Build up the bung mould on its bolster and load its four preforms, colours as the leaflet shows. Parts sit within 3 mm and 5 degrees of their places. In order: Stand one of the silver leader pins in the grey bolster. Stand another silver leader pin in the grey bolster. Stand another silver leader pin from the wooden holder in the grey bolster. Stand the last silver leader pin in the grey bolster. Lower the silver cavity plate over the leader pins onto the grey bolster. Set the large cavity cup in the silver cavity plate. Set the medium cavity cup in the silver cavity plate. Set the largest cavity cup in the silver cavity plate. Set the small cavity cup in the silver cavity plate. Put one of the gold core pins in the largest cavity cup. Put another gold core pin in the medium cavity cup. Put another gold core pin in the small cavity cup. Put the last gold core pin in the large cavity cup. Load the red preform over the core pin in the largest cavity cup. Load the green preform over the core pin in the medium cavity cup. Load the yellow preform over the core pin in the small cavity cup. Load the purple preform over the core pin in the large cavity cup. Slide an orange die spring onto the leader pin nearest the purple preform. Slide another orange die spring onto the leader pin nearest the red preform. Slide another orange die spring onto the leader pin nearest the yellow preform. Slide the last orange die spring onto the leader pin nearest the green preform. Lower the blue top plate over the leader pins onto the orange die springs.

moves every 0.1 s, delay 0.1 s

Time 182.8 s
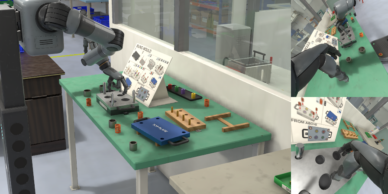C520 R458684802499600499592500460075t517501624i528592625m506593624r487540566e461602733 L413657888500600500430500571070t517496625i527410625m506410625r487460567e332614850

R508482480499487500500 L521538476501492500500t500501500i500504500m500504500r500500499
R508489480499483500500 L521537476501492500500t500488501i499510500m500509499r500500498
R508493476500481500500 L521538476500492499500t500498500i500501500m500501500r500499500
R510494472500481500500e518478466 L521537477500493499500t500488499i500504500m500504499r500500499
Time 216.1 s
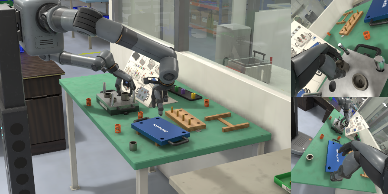C520 R510661667500600500483500599075t517501624i528592625m506592624r487540566e445566635 L469688798501600501400501503037t516481624i526428625m506426625r486457556e360637830

L500504500
L500504500
L500504500
L500504499
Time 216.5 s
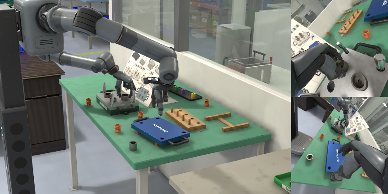C520 R510661667500600500483500599075t517501624i528592625m506592624r487540566e445566635 L469690798501600501400501503037t516481624i526428625m506426625r486457556e360638829

L499504499
L499504500
L500503500
L500501500
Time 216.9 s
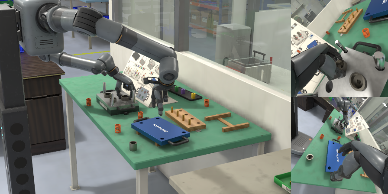C520 R510661667500600500483500599075t517501624i528592625m506592624r487540566e445566635 L469692798501600501400501503037t516481624i526428625m506426625r486457556e360638829

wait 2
Lt502486498i499507499m500507499
L499499500t499500500i500501500m500501500
Lt500501500i500499500m500499500
Lt500501500i500498500m500498500
Lt500501500i500498500
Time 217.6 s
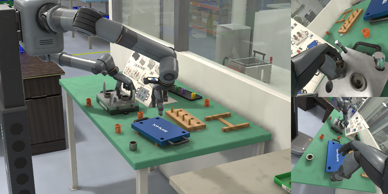C520 R510661667500600500483500599075t517501624i528592625m506592624r487540566e445566635 L469692797501600501400501503042t516483624i526425625m506424625r486457556e360638829

Lt500502500i500498500m500498500
Lt501508499i501492499m500492499r500501504
Lt501509500i501490500m500490499r500502506
Lt501506500m500493500r500502508
hold
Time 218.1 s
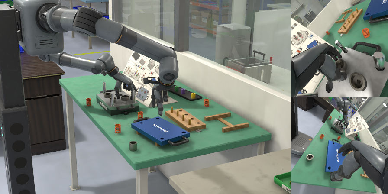C520 R510661667500600500483500599075t517501624i528592625m506592624r487540566e445566635 L469692797501600501400501503060t517491624i527416625m506415625r487460562e360638829

Rt500501500m500499500 Lr500500504
R499501500500502500500t500505500i499494500m500495500 L500495500
R497503500500505500500i499490500 L500488500
R493507500500510500500t500505500i500496500m500495500 L498477504r500500501
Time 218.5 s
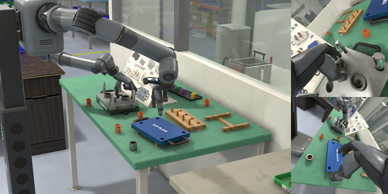C520 R510661667500600500485500599069t517504624i527589625m506589624r487540566e445566635 L469691797501600501400501503061t517492624i527415625m506414625r487460566e360638829

R490510501500515500500t500505500i500496500m500495500 L494465510e496492516
R487512501500518500500t500505500m500495500 L486464520500504500500
R487512501500519500500t500503500i500498500m500499500 L478473532500510501500
R487512502500519500500t500513499i499493499m500494499r500500498 L472483541499513501500
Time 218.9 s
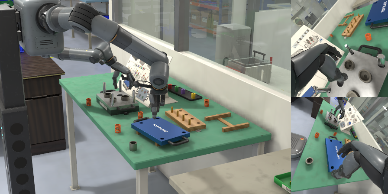C520 R506666667500600500508500600057t517509624i527583625m506584624r487540566e442562634 L465678803501600501400501507061t517492624i527415625m506414625r487460567e357635835

R488512502500519500500t500503500i500498500m500498500r500500501 L470487545499514500500
R488512501500519500500t500499500i500501500m500500501r500500501 L469488546499514500500
R488512501500518499500 L469488546500513501500
R488513501500518500500m500501500 L469488546500513501500
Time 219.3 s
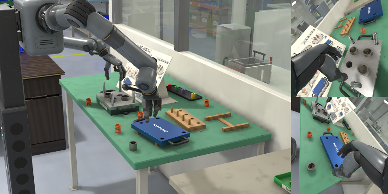C520 R501671668500600500536500593052t517513623i527581625m506582625r487540567e439558633 L452672822501600501404501528061t517492624i527415625m506414625r487460567e344619851

R488513500500519500500 L468489546500513500500
R488513501500519500500 L468488547499513500500
R488513501499519500500 L469488547499513501500
R488512501499519500500 L469488547500513501500
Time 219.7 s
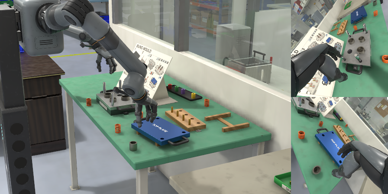C520 R495677668500600500560500580054t517512624i527582625m506582625r487541567e437556633 L438667842501600500412501547061t517492624i527415625m506414625r487460567e334593862

R488513501500519500500 L469489546500513501500
R488513501500518500500 L469489545500512501500
R489512501500517499500 L470489543500512501500
R489511501500516499500e503501501 L472490539499512501500
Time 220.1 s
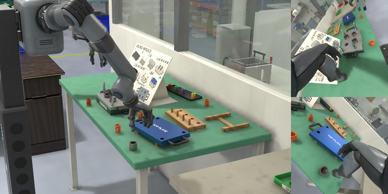C520 R490682668500600500580500560054t517512624i527582625m506582625r487541567e436556632 L425662861501600501422500563061t517492624i527415625m506414625r487460567e329576863

R490510501500515500500e507502503 L475493535499511501500
R491510503500516500500e510503505 L478496531499511501500
R489513502499518501500e513505506 L485502522500508501500
R491513501499517501500e517506509 L493507511500505501500
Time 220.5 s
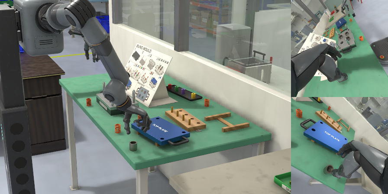C520 R486687669500600500593500536054t517512624i527582625m506582625r487541567e440558634 L414659876501600500434500576061t517492624i527415625m506414625r487460567e328575862

R493513499499513500500e517506509 L497507503500503501500
R496512498500508500500 L499503500
R497508499500504500500
R499503499
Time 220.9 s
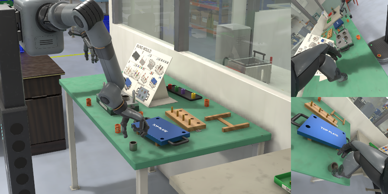C520 R484692669500600501597500523054t517512624i527582625m506582625r487541567e445560636 L414661877500600500437500577061t517492624i527415625m506414625r487460567e328578862

hold
hold
R499504499t500502500i500498500m500498500
R499509498500500501500t500505500i500495500m500495500
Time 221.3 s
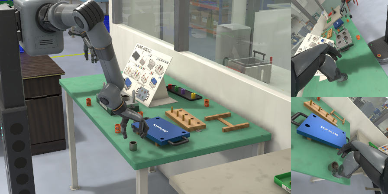C520 R484692669500600500597500523054t517512624i527582625m506582625r487541567e446560637 L414661876500600500436500577061t517492624i527415625m506414625r487460567e328578862

R499515497m500495500
R499519498t500505500i500495500m500495500
R499516499t500504500i500495500m500495500
R499510499t500504500i500495500m500495500
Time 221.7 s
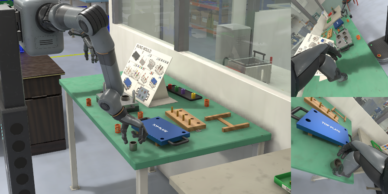C520 R484699668499600500597500523043t517517624i526577625m506576625r487541567e449565639 L414661876500600500436500577061t517492624i527415625m506414625r487460567e328578862

R499505500t499504500i500495500m500495500
Rt499504500i500495500m500495500
Rt500504500i500495500m500495500
Rt500504500i500495500m500495500
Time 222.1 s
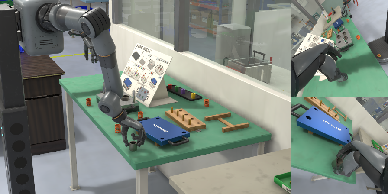C520 R483701668500600500597500523032t517521624i526570625m506570625r487541567e451567640 L414661876500600500436500577061t517492624i527415625m506414625r487460567e328578862

Rt500504500i500495500m500498500
Rt500501500i500499500
Rt501510498i500496499m500495498r500500499
Rt502520494i499492497m500491496r500500497
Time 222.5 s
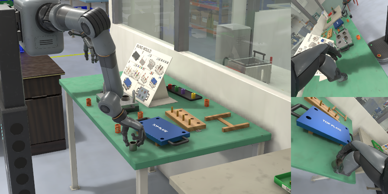C520 R483701668500600500597500523029t517522624i525567625m506568625r487541567e451567640 L414661876500600500436500577061t517492624i527415625m506414625r487460567e328578862

Rt503527492i499488496m500487495
Rt502525492r500500497
Rt502525492i499487496m500487495r500500497
Rr500500497
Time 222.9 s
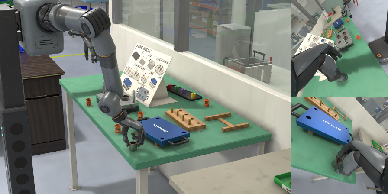C520 R483701668500600500597500523025t517525623i525567624m506567624r487541563e451567640 L414661876500600500436500577061t517492624i527415625m506414625r487460567e328578862

R500498500r500500497
R500492500
R500486500r500501497
R500482500
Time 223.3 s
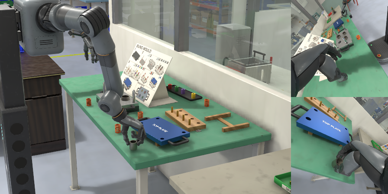C520 R484699668500600500597500523025t516525623i525566624m506567624r487541560e450566639 L414661876500600500436500577061t517492624i527415625m506414625r487460567e328578862

R500480500
R500480500t503525492r500501498e490482496
R500480500e494482500
R501483500e495484501
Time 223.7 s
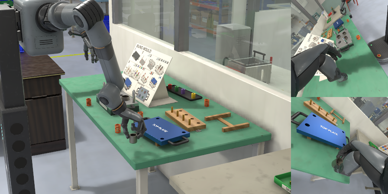C520 R483690668500600500597500523025t516525623i525566624m506567624r487542557e445560637 L414660876500600500436500577061t517492624i527415625m506414625r487460567e328577862

R500487499e493489499
R499492500e495494499
Re499498500
hold
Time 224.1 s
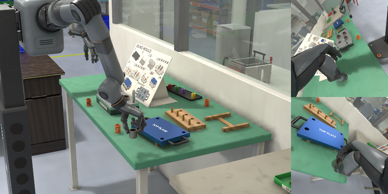C520 R483686668500600500597500523025t516525623i525566624m506567624r486542556e443554637 L414661876500600500436500577061t517492624i527415625m506414625r487460567e328577862

hold
hold
hold
R499499503500497500500
